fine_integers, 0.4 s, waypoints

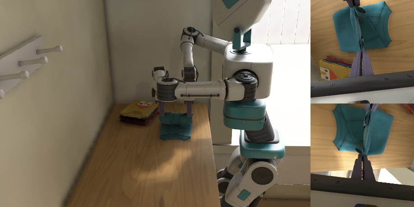R 315 -44 111, 3 -26 -97, 12 -96 26, 4. L 457 -26 111, 3 -25 -97, -13 96 -25, 4. Base. Camera 81 1556 887, 23 -89 -40, -97 -24 -4
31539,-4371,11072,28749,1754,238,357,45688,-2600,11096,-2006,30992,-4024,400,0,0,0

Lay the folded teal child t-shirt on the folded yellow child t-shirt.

31311,-1604,7881,28317,1832,303,373,45409,155,7932,-1991,30838,-4740,391,2,0,0
